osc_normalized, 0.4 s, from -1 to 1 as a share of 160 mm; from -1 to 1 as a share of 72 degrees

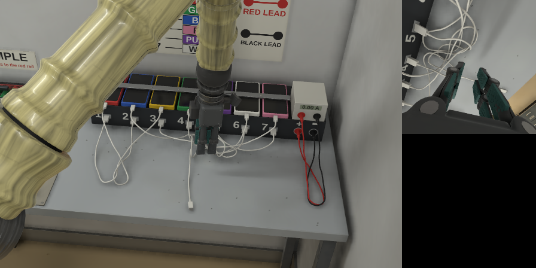R 731 -322 88, -2 5 -100, -86 -50 -1, 30. Base. Camera -232 -666 974, 72 27 -64, 37 -93 3

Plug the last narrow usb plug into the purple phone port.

[-0.333, -0.023, -0.087, 0.003, 0.000, -0.503, 0.46, 0.000, 0.000, 0.000]
